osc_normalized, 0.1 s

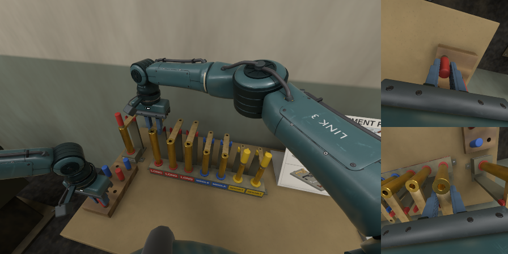R 558 42 208, -1 0 -100, 39 92 0, 24. L 397 230 75, 1 -1 -100, 38 92 0, 20. Base. Camera 115 -14 577, 76 -12 -64, -16 -99 0

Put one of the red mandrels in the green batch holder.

[-0.002, -0.005, -0.033, 0.000, 0.000, 0.000, 1.00, 0.004, 0.001, 0.025, 0.000, 0.000, 0.000, 1.00, 0.000, 0.000, 0.000]
